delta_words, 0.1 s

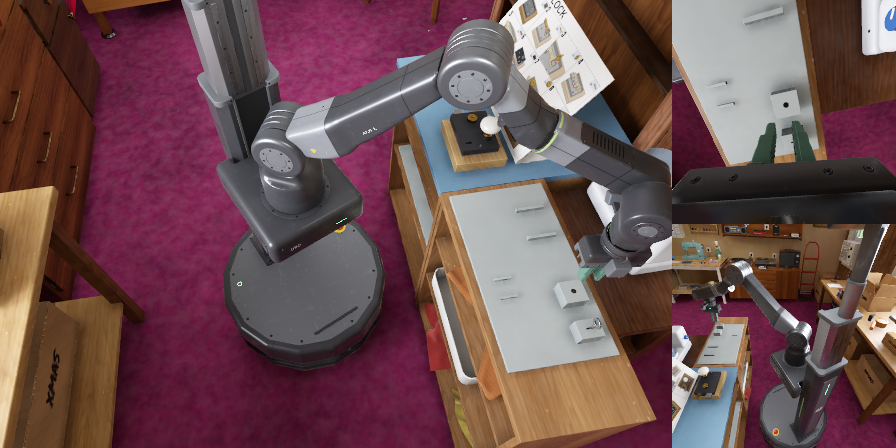R 476 907 434, -1 100 1, 100 1 1, 20. Base. Camera 1044, -3 85 53, 100 4 0

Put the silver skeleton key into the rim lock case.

R right 12 down 13 near 46 ccw 4
